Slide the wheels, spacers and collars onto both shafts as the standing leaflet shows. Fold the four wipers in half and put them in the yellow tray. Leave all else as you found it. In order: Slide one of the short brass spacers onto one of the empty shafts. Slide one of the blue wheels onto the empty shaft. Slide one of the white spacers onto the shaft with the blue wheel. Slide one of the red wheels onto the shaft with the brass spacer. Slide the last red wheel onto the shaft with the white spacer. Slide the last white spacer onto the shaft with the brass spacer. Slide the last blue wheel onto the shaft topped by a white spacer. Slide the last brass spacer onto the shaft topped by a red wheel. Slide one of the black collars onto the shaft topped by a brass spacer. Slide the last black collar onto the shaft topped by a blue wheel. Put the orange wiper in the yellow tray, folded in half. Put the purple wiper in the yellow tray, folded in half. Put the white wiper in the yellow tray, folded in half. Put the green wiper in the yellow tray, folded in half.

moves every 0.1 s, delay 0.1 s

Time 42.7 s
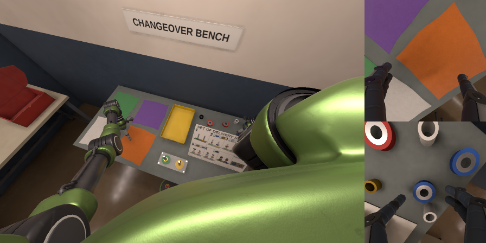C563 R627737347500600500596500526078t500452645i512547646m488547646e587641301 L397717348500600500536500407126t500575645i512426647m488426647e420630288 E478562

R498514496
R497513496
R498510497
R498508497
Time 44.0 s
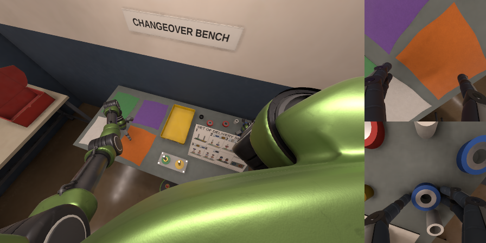C563 R626743346500600500597500523053t500465645i512535647m488535647e590638303 L397717348500600500536500407126t500575645i512426647m488426647e420630288 E478562

Rt500504500i500496500m500497500
Rt500508498i500495499m500494499
Rt500513497i500491498m500490498
Rm500490498
Rt500513497i500489498m500488498
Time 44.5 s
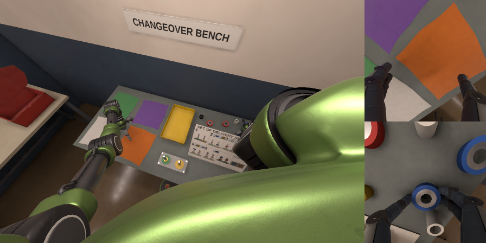C563 R626743346500600500597500523049t500468645i512533646m488534646e590638303 L397717348500600500536500407126t500575645i512426647m488426647e420630288 E478562

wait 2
R500493501t500512498
R501486504
R501478509501501500500
R499473514502502499500
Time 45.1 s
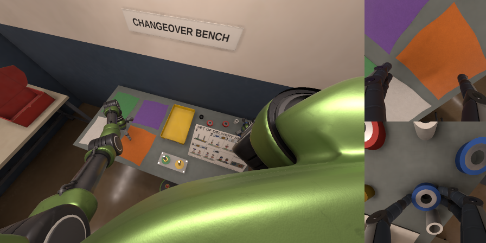C563 R626741347500600500597500523048t500468645i512532646m488533646e588639302 L397717348500600500536500407126t500575645i512426647m488426647e419630288 E478562

R490469523503503499500
R479467531504504498500
R467469536504504498500
R460473535504504498500
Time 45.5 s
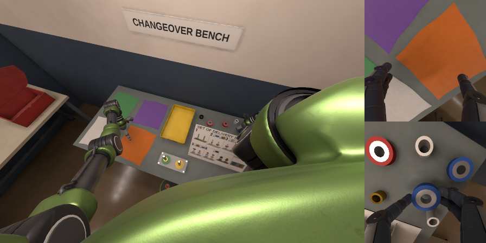C563 R623731356502600503598498519048t500468645i512532646m488533646e580644300 L397717348500600500536500407126t500575645i512426647m488426647e419630288 E478562

R456478531504504499500
R454482526
R452485523503502501500
R449487521
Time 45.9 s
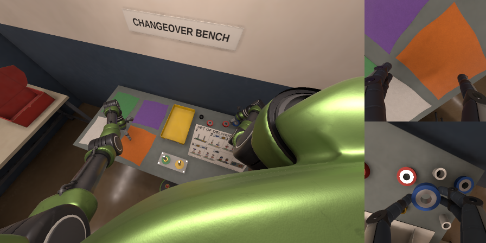C563 R609724367504600506599495515048t500468645i512532646m488533646e572648299 L397717348500600500536500407126t500575645i512426647m488426647e420630288 E478562

R447488520502501501500
R444489519502501501500
R443490518502502501500
R443491515502502501500
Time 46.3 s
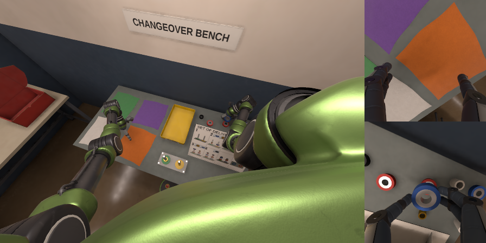C563 R591720375503600508599496513048t500468645i512532646m488533646e564650297 L397717348500600500536500407126t500575645i512426647m488426647e420630288 E478562

R444490513502501501500
R443490510
R442490508501500502500
R440491505
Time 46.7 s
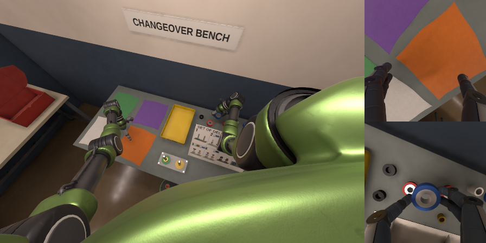C563 R572717380503599510599496512048t500468645i512532646m488533646e557652295 L397717348500600500536500407126t500575645i512426647m488426647e420630288 E478562

R439492502
R438491500
R439492498501500501500
R440491496501500502500
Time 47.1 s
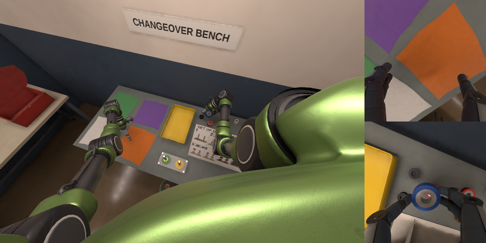C563 R551715381502600510599497512048t500468645i512532646m488533646e551654292 L398717347500600500536500407126t500575645i512426647m488426647e420630288 E478562

R443492494
R446492492
R450492490500499501500
R452491487
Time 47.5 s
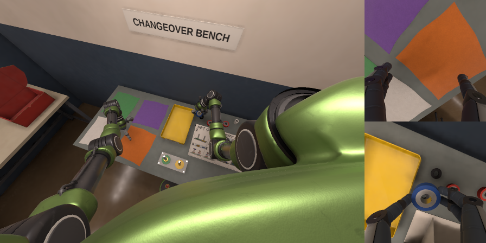C563 R532712380501599510599498512048t500468645i512532646m488533646e547654289 L398717348500600500536500407126t500575645i512426647m488426647e420630288 E478562

R453491480499498501500
R453491474498498501500
R452491467498497501500
R453491461498497501500
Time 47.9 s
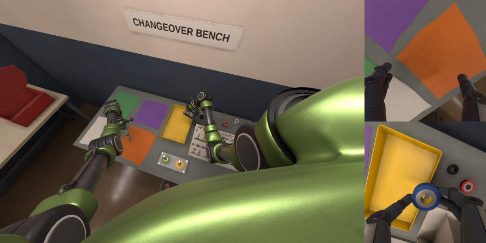C563 R516710374500600509599499514048t500468645i512532646m488533646e544656284 L398717347500600500536500407126t500575645i512426647m488426647e420630288 E478562

R455491455498497501500
R459492451498498501500
R465493449498498501500
R472493448498498501500
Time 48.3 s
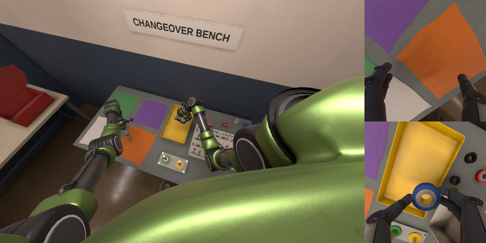C563 R502707362499600507599499517048t500468645i512532646m488533646e544657277 L398717348500600500536500407126t500575645i512426647m488426647e420630288 E478562

R480493448498497501500
R486494447498497500500
R489495446497497500500
R491495445497497500500
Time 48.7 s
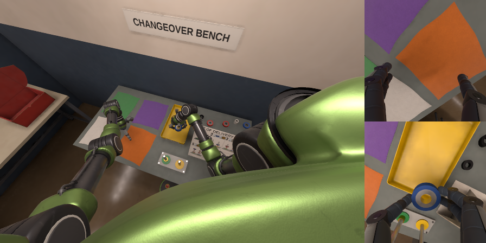C563 R493705343499600505598500520048t500468645i512532646m488533646e548658264 L398717348500600500536500407126t500575645i512426647m488426647e420630288 E478562

R492495444
R494495443498497500500
R497496441498497500500
R499497441498497499500
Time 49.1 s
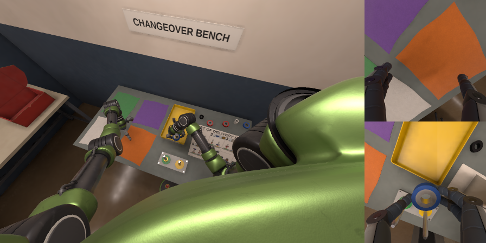C563 R490704324499600502597500523048t500468645i512532646m488533646e556656253 L398717348500600500536500407126t500575645i512426647m488426647e420630289 E478562

R502498448498498499500
R503498459498498500500
R503498476
R501499488
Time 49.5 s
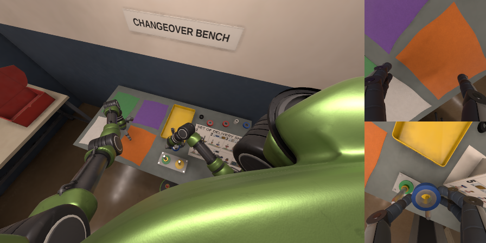C562 R490703309500600501597499525048t500468645i512532646m488533646e563654247 L398717348500600500536500407126t500575645i512426647m488426647e420630289 E478562

hold
hold
hold
hold
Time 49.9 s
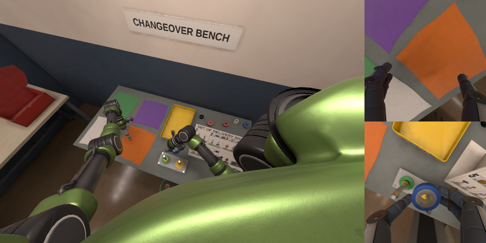C563 R490703306500600500597500526048t500468645i512532646m488533646e565654246 L398717348500600500536500407126t500575645i512426647m488426647e420630289 E478562

hold
hold
R501500499
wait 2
R503500494
R505500487
